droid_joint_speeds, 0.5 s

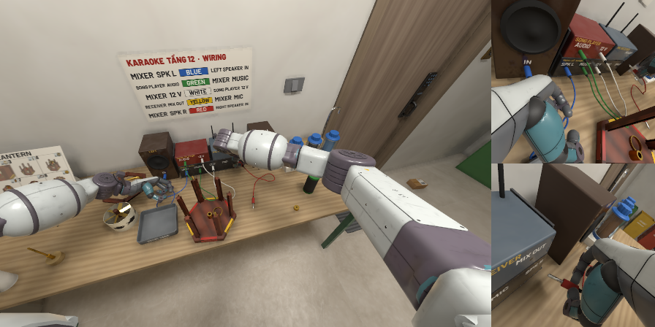R joints 75 15 -85 79 39 -100 123, 742 17 102, 1 9 -100, 51 -86 -8, 0, tips 27 43 133, 29 70 135, 9 56 78. L joints 55 71 -78 88 139 -38 -3, 572 366 76, -28 -80 -54, -93 9 35, 15, tips 24 -33 133, 26 -83 135, 9 -54 93. Torso joints 561. Base. Head 0 45. Camera 120 0 744, 71 0 -71, 0 -100 0

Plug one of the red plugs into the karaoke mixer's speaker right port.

[-0.15, -0.09, 0.03, -0.16, -0.04, -0.08, 0.43, 1.00, 0.000, 0.000, 0.000, 0.000, 0.000, 0.000, 0.000, 0.000, 0.000, 0.00, 0.00, 0.00, 0.00, 0.00, 0.00, 0.00, 0.87, 0.000, 0.000, 0.000, 0.000, 0.000, 0.000, 0.000, 0.000, 0.000, -0.001, 0.000, 0.000, 0.000, 0.00, 0.00]
